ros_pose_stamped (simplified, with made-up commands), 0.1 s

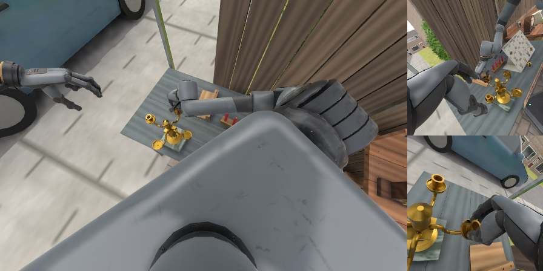R 503 -149 212, -6 3 -100, 99 12 -5, 20, tips 16 27 124, 25 63 125, 6 63 124, -14 43 56. L 553 128 447, -26 -19 -95, 0 98 -20, 67, tips 17 -5 124, 27 -88 125, 6 -88 125, -13 -41 67. Base. Head -35 69. Camera 95 -33 831, 30 -21 -93, -58 -82 0
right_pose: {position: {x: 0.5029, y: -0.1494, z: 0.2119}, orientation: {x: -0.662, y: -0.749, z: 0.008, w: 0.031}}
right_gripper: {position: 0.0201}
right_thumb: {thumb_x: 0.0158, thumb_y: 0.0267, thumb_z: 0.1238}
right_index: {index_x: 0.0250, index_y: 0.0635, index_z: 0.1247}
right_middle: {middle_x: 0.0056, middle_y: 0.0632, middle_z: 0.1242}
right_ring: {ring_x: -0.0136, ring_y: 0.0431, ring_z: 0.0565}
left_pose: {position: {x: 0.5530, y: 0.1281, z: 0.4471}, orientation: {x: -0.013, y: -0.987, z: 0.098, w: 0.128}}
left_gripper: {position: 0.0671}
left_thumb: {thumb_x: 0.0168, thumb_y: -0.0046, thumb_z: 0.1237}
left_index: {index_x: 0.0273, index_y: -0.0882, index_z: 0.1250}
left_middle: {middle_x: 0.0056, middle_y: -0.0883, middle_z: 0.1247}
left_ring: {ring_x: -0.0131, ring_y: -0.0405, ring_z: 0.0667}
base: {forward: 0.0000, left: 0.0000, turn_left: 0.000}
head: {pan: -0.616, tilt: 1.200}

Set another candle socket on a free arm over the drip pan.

right_pose: {position: {x: 0.5037, y: -0.1496, z: 0.2114}, orientation: {x: -0.804, y: -0.594, z: 0.010, w: 0.027}}
right_gripper: {position: 0.0051}
right_thumb: {thumb_x: 0.0170, thumb_y: 0.0388, thumb_z: 0.1208}
right_index: {index_x: 0.0250, index_y: 0.0606, index_z: 0.1240}
right_middle: {middle_x: 0.0056, middle_y: 0.0553, middle_z: 0.1209}
right_ring: {ring_x: -0.0134, ring_y: 0.0425, ring_z: 0.0560}
left_pose: {position: {x: 0.5534, y: 0.1286, z: 0.4468}, orientation: {x: -0.013, y: -0.987, z: 0.098, w: 0.128}}
left_gripper: {position: 0.0674}
left_thumb: {thumb_x: 0.0171, thumb_y: -0.0046, thumb_z: 0.1238}
left_index: {index_x: 0.0270, index_y: -0.0884, index_z: 0.1250}
left_middle: {middle_x: 0.0056, middle_y: -0.0881, middle_z: 0.1247}
left_ring: {ring_x: -0.0132, ring_y: -0.0405, ring_z: 0.0668}
